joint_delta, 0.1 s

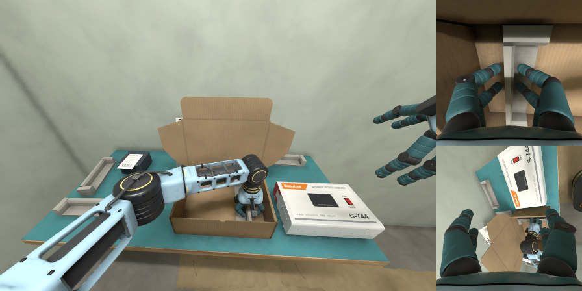R joints 150 80 -102 117 -77 103 58, 402 -341 400, 50 0 -87, -81 34 -47, 112, tips 19 -66 131, 19 66 131, -19 66 131, -19 -66 131. L joints 79 -4 -89 66 80 -84 -21, 469 -97 44, 1 -5 -100, 1 100 -5, 24, tips 19 20 131, 19 -20 131, -19 -20 131, -19 20 131. Torso joints 611. Base. Head 3 34. Camera 140 3 571, 82 4 -57, 5 -100 0

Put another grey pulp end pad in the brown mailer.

R500500500500500500500500t500500500i500500500m500500500r500500500 L523525519521514470498501t500500500m500500500r500500500 B500500500 E501500
